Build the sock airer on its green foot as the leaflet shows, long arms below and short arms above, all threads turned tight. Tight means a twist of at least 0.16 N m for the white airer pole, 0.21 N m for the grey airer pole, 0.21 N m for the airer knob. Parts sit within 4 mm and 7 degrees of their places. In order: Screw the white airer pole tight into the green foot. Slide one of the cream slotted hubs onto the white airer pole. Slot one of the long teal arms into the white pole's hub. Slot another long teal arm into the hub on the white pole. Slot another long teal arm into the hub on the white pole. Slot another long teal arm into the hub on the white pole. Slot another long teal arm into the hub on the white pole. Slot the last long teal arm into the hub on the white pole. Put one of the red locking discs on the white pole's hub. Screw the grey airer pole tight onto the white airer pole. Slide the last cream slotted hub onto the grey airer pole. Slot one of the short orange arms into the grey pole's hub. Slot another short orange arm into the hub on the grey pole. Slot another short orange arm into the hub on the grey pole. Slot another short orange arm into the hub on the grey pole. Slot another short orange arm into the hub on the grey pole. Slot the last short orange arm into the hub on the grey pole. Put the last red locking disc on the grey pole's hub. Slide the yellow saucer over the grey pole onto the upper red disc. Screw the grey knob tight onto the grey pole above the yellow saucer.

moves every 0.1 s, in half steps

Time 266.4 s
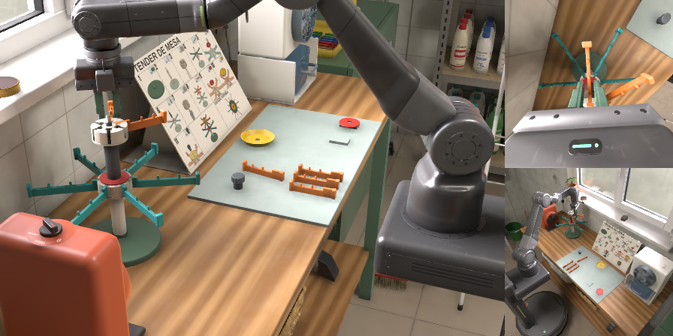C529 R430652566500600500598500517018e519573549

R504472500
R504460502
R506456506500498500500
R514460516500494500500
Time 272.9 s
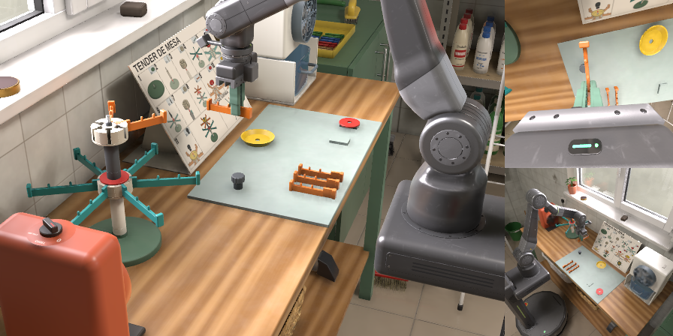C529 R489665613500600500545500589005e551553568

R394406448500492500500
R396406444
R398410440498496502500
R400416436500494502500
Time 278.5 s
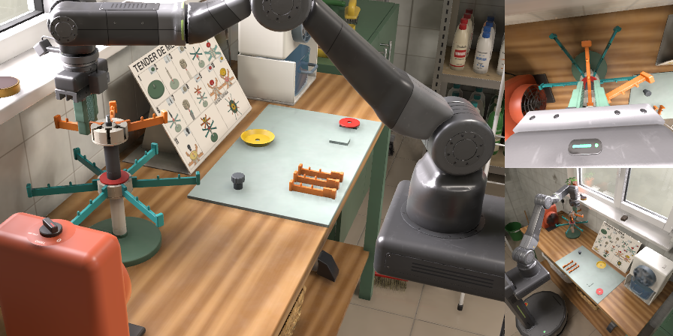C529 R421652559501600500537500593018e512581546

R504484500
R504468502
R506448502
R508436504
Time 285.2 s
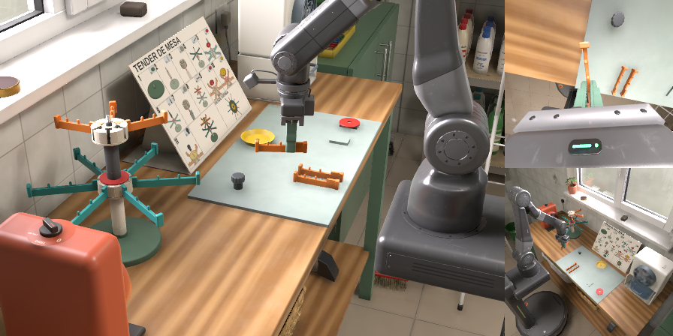C529 R518673584500600501500499600005e570544555

R388404436498462500500
R386404438498466500500
R384404442498468500500
R382408444500470500500
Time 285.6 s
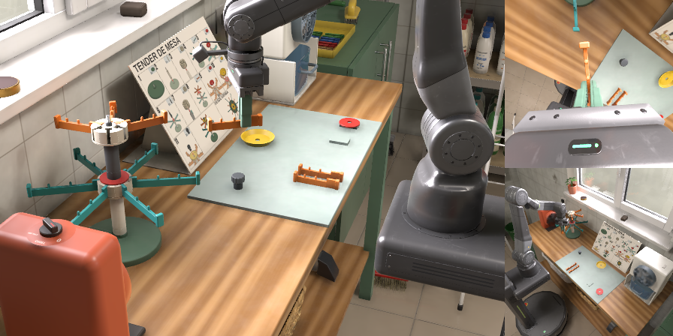C529 R494652570500600500474500597005e570544550

R380416448500474500500
R380426450498476500500
R380450454498478502500
R378474458500480502500
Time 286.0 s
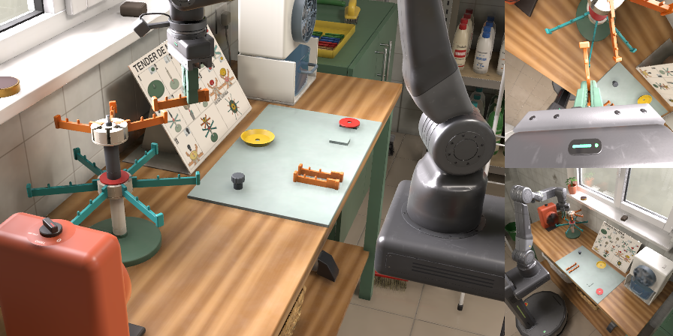C529 R468636559501600500457500590005e555549547

R376492460500480500500
R376500462500482500500
R380502466498484502500
R386502472498486502500
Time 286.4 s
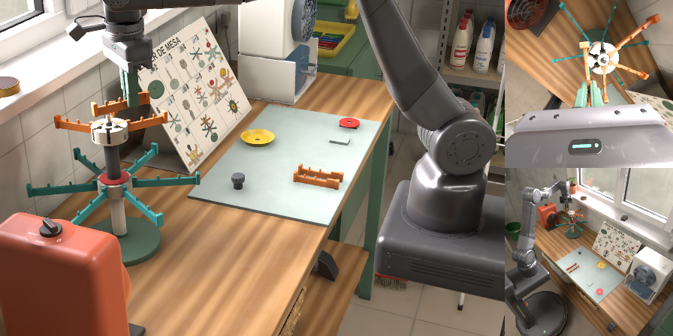C529 R441635551501600500445500583005e532562543

R404506478500488502500
R424514484500490502500
R452522492
R474528498500498502500
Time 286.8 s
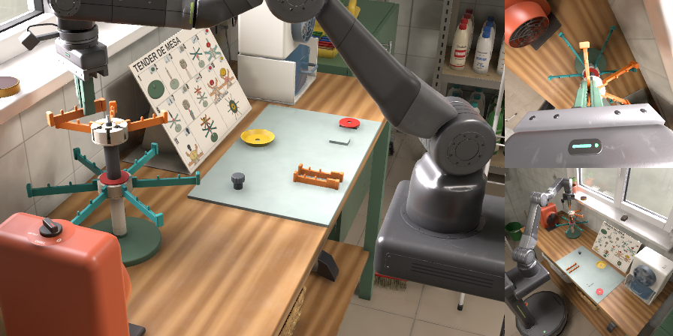C529 R424637547501600500439500579005e517577540

R490526500
R500522500
R504514500
hold
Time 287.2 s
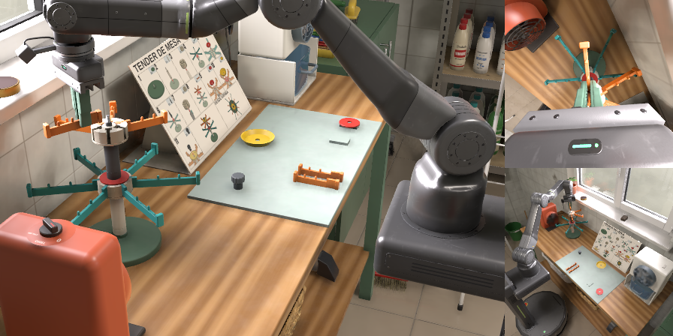C529 R423642547500600500439500579005e515578540

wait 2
R502498502
hold
R502502504500502500500
R502506504500506500500
R502508504
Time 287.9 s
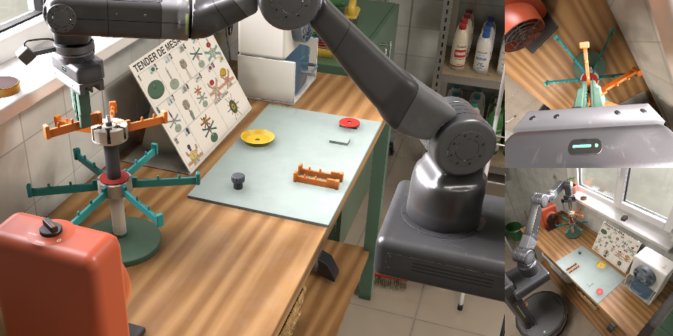C529 R422643547500600500440500580005e515579540

R502510502
R504510502
R504508502
R502506502
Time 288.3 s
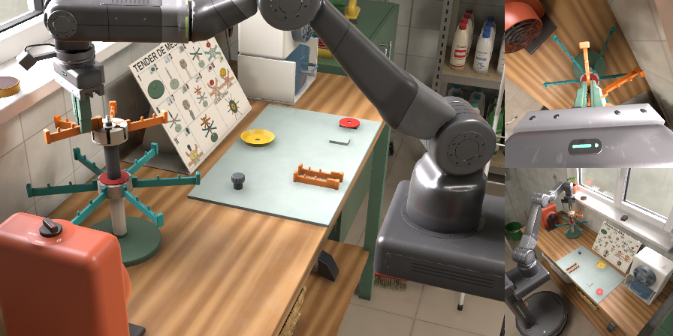C529 R422646547500600500441500581005e515579540

R502508500
R504510500
R504508502
R502508502
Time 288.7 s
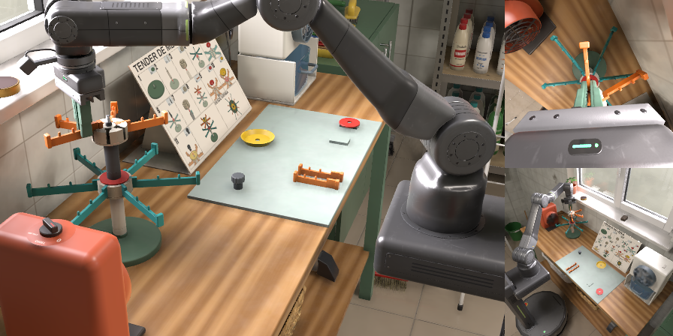C529 R422648547500600500441500581005e514579540

R502508502
R504508500
R504508500
R502508502
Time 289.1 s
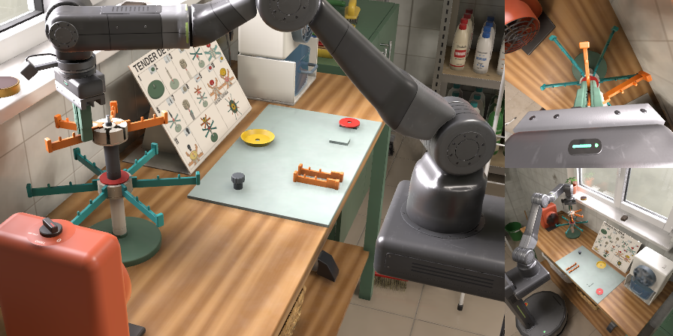C529 R422650547500600500441500581005e514579540

R502508502
R504504502
hold
hold
R502500500498500500513
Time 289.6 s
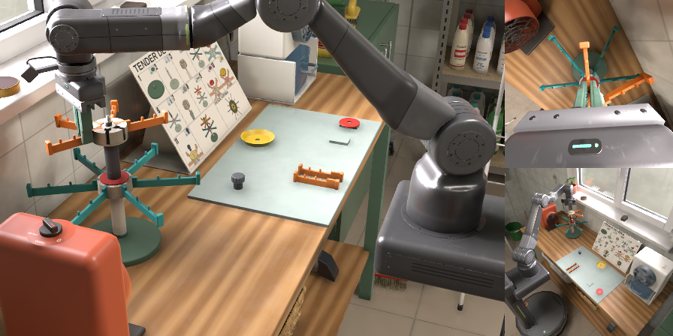C529 R422651547500600501441500581005e514580540

hold
hold
hold
R504500502
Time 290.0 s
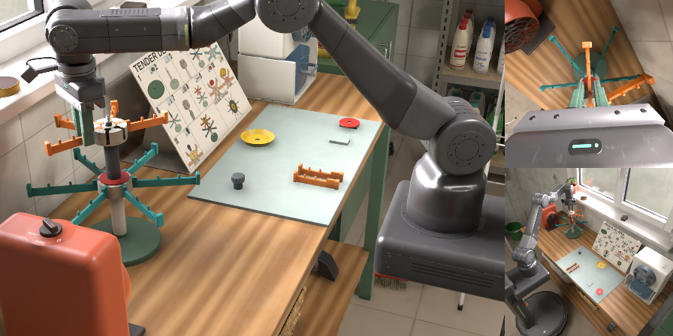C529 R422652547501600500441500581018e514580540

R504498502
hold
hold
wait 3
R506496502
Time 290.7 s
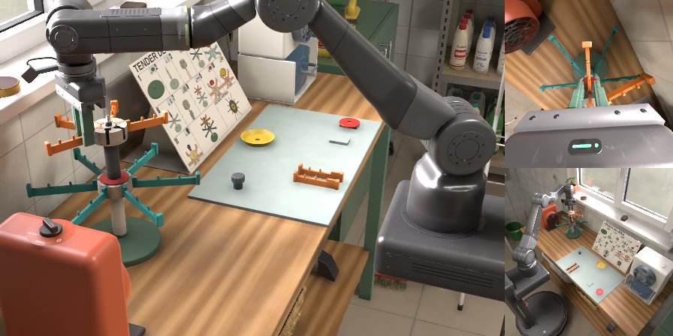C529 R422652547500600500441500581018e514580540

hold
hold
hold
R502486502
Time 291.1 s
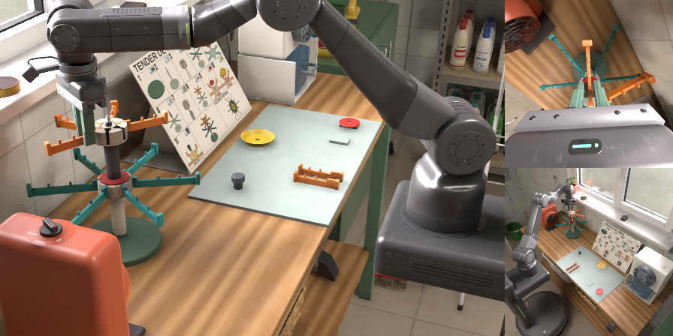C529 R423651547500600500441500581018e514579540

R504470502
R506450502
R508436504
R520438512500502500500
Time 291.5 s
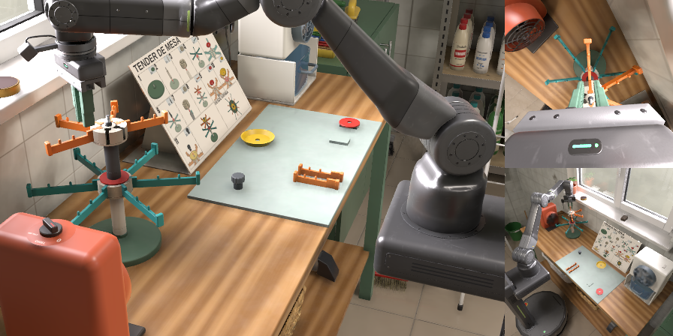C529 R423640548500600500441500581018e516578541

R538452522500504500500
R560472534500506500500
R576486544500510500500
R592494552500512500500
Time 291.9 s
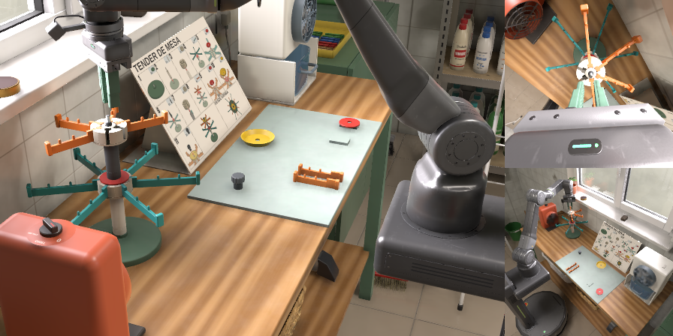C529 R437635556500600500446500584018e526567544

R602498558500512500500
R608504560500514500500
R608510560500516500500
R608514560500516500500
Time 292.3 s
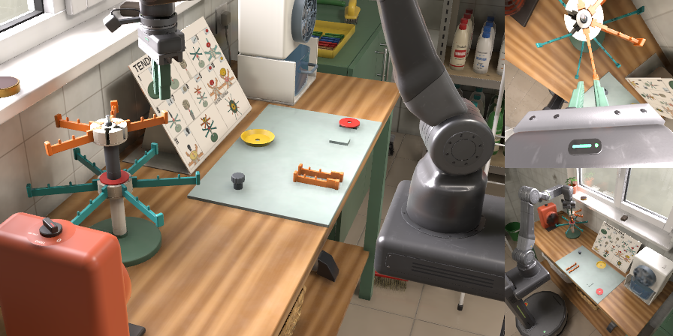C529 R460637569499600499455500590018e545553550

R608520562500516498500
R606532560502518498500
R606546560502520500500
R608562560500522500500
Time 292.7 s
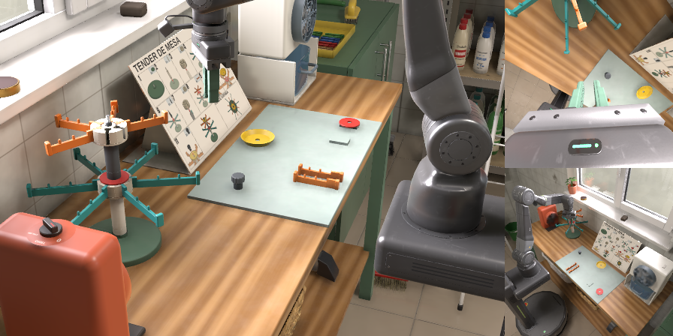C529 R483646582499600500469500595018e560547554

R608574560500522498500
R606580560500524498500
R606582560502526500500
R608582560502528500500
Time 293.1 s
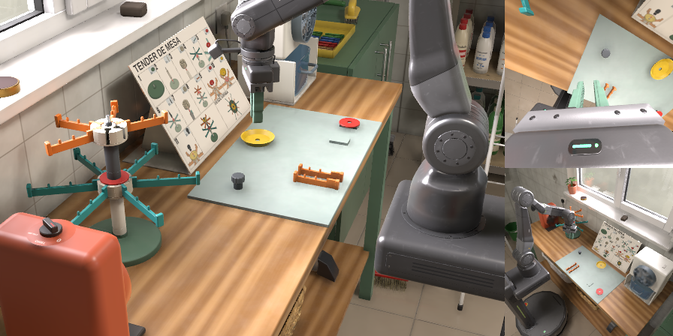C529 R506664595500600500487500599018e566545558

R608582558500530500500
R606582558500532498500
R604582560502534498500
R602582558502536500500
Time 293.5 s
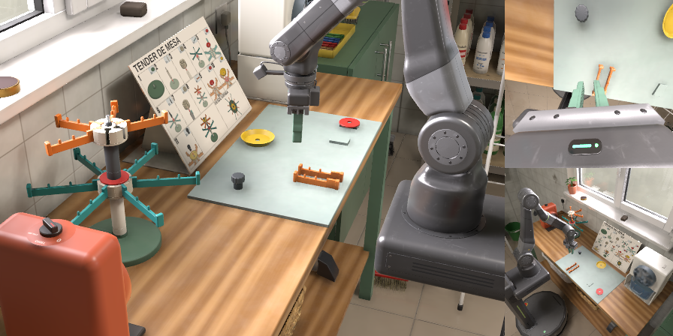C529 R529682608500600499512501599018e565547567

R596582554502536500500
R582580546502530498500
R564572538502524498500
R544554526502518500500
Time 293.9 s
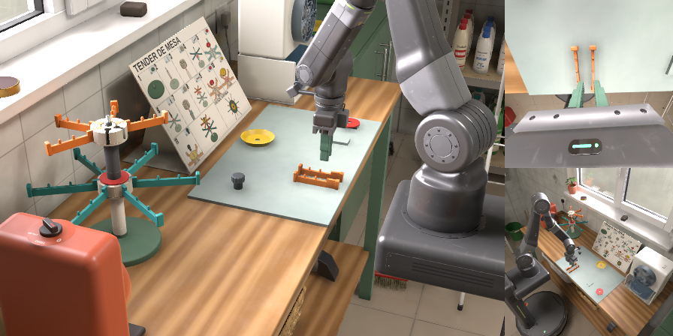C529 R546699618500600500533500594018e558553583

R526534514500512500500
R512516506
hold
hold
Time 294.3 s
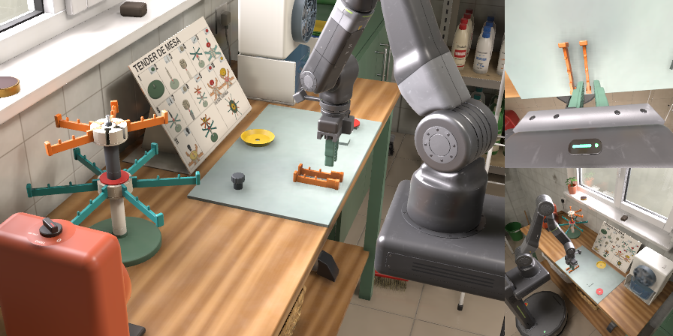C529 R548702619500600499537501593018e556556588

hold
hold
hold
R498500496
hold
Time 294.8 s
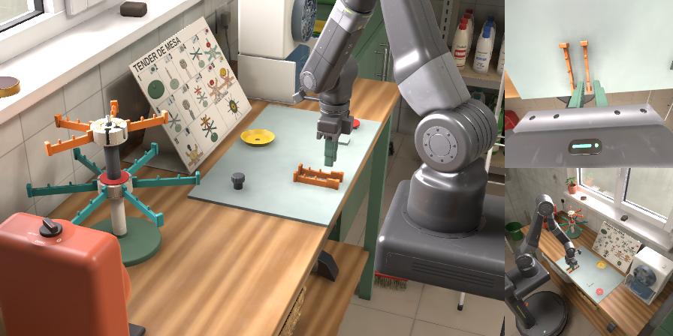C529 R548702619500600499536500593018e556556588

hold
hold
R500510498
R500522496502500500500
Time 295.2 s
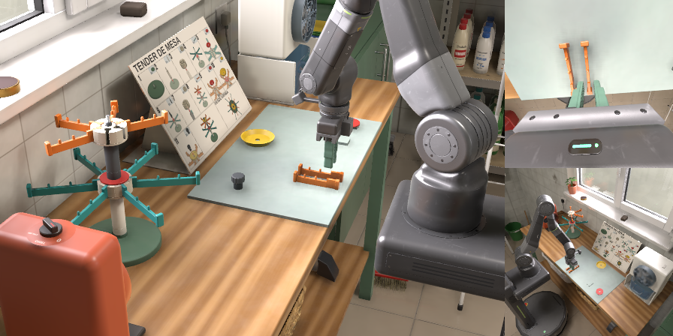C529 R547704618500600500536500593018e555557589

R500530496
R500534498
R500530500
R500522500
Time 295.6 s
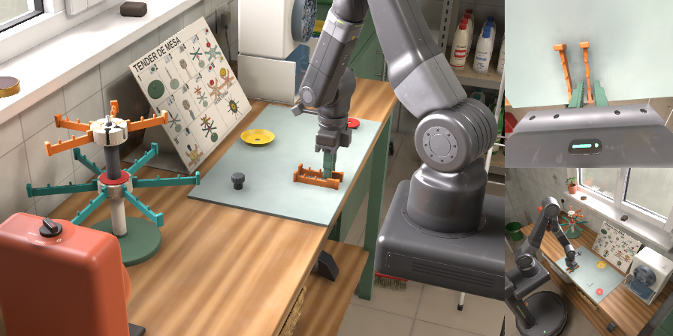C529 R547710619500600500536500593018e550562593

R502512498
R502506498
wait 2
R500498498500500500482
hold
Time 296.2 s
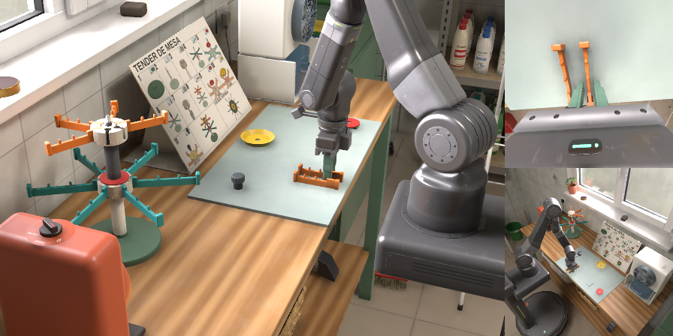C529 R547712618500600500536500593018e548564595

hold
R502500498
hold
hold
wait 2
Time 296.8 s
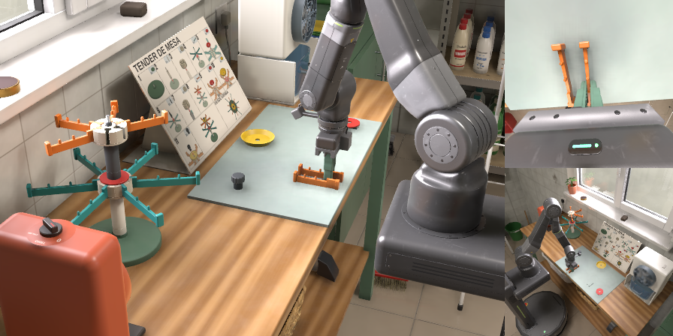C529 R547712618500600500536500593005e548564595

R500486498
R500468498
R502444498
R502426498
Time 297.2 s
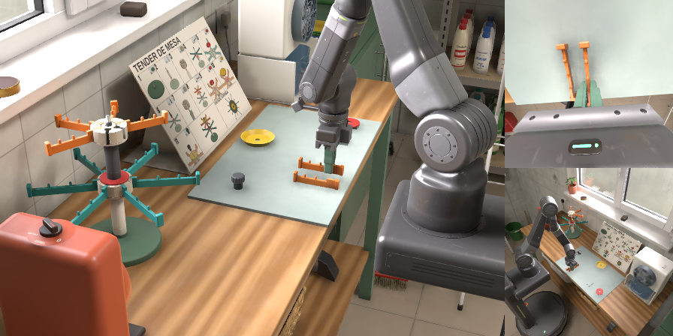C529 R547705618500600500536500593005e553558590

R494418494500494500500
R484418488500484500500
R466420476500466500500
R448424464500448500500
